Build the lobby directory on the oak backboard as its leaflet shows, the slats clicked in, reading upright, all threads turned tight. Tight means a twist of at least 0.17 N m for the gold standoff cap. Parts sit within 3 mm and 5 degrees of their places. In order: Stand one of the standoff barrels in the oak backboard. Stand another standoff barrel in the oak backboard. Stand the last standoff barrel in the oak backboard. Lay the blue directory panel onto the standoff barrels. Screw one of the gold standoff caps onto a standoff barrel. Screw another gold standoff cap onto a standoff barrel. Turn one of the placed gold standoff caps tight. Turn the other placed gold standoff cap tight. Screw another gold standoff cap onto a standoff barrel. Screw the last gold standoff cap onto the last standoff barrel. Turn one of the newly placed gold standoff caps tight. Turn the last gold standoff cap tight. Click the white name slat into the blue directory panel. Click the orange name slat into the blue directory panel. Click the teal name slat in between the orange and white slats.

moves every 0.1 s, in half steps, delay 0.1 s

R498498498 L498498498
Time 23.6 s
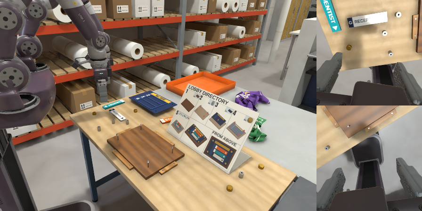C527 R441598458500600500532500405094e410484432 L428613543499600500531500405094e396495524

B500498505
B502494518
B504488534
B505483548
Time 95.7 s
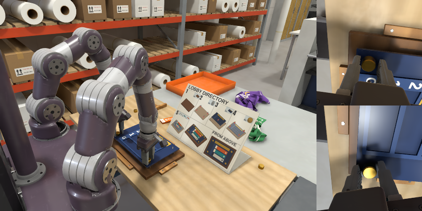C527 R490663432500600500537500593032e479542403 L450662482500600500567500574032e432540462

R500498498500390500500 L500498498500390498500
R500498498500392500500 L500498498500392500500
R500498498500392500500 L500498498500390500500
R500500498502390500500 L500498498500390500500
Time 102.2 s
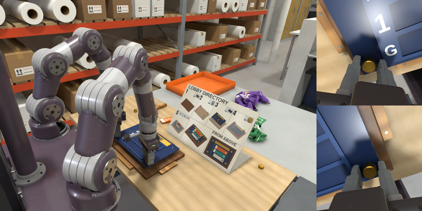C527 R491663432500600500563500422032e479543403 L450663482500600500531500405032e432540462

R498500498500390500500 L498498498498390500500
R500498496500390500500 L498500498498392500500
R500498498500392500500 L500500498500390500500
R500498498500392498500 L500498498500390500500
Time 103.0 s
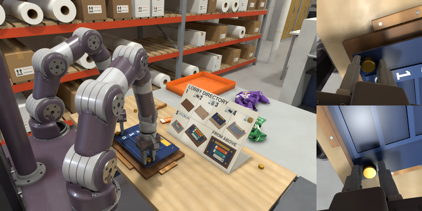C527 R490663432500600500571500570032e479543403 L450663482500600500591500541032e432540462

R500500498500390500500 L500498498500390500500
R500500498500392500500 L498498498500390498500
R500498498500392500500 L498498498500390498500
R500498498500390500500 L500498498500390500500
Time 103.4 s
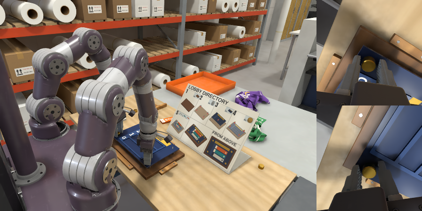C527 R490663432500600500496500600032e479543403 L450663482500600500531500595032e432540462

R500498498500390500500 L500498498500392500500
R500498498500390500500 L500498498500392500500
R500498498502398500500 L500498498500398500500
R500498498502438500500 L500498498500436500500
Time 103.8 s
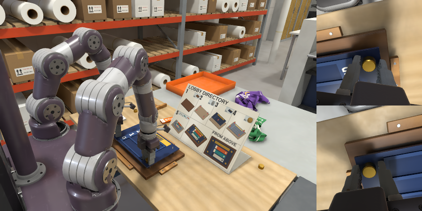C527 R491663432500600500424500565032e479543403 L450663482500600500452500588032e432540462

R498498498500480500500
hold
R500500498500500500468 L500498498500500500468
hold
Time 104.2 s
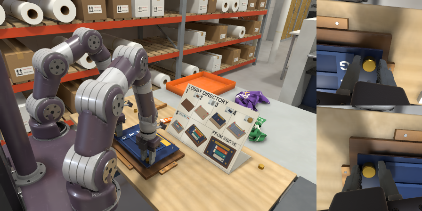C527 R490663432500600500419500558030e479543403 L450663482500600500444500583027e433540462

hold
hold
R498498498500508500500 L500498498502508500500
R498498498500546500500 L500498498502546500500
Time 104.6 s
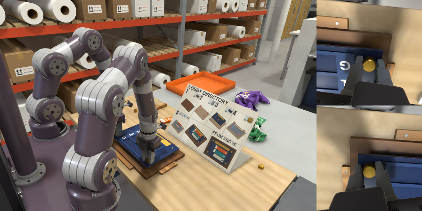C527 R491663432500600500420500560024e479543403 L450663482500600500446500584024e433540462

R498498498502588500500 L500498498500588500500
R498498498502606500500 L500498498500606500500
R498498498500610500500 L498498498500610500500
R498498498500612500500 L498498498500610500500
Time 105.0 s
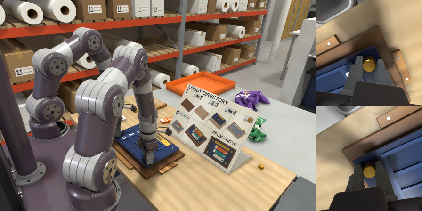C527 R491663432500600500481500598024e479543403 L450663482500600500517500599024e432540462

R498498498500610500500 L498498498502608500500
R498498498500608500500 L498498500502608500500
R498498500500608500500 L500498500502610500500
R498498500500610500500 L500498500502610500500
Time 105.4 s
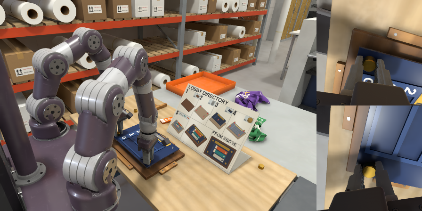C527 R491663432500600500560500580024e479543403 L450663482500600500584500554024e432540462

R498498500502610500500 L500498500500610500500
R498498500502610500500 L500498500500610500500
R498498500502610500500 L500498500502610500500
R498498500502610500500 L500498502502610500500
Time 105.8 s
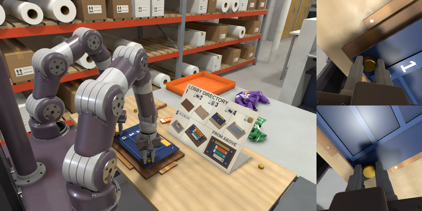C527 R491663431500600500600500509024e479543403 L450663482500600500596500474024e432540462

R498498500502610500500 L502498502502610500500
R500498500500608500500 L502498500502608500500
R500498500500608500500 L502498500502610500500
R500498500500610500500 L502498500502610500500
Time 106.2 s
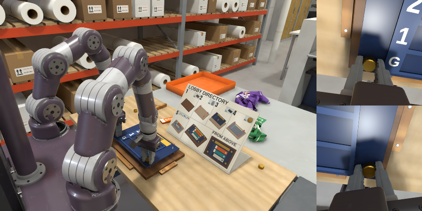C527 R490663432500600500574500432024e479543403 L450663482500600499545500411024e432540462

R500498500502610498500 L502498500502608500500
R500498500502610498500 L502498500502610500500
R500498500500608500500 L502498500502610500500
R500498500500610500500 L504498498502610500500
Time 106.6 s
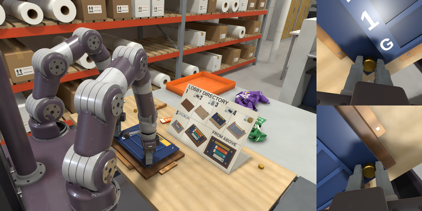C527 R490663432500600500500500400024e479543403 L450663482500600499464499407024e432540462

R500498500502610500500 L504498498502610498500
R500498500502610500500 L502498498502610498500
R500498498502610500500 L502498498502610498500
R500498498502608500500 L502498498502608498500
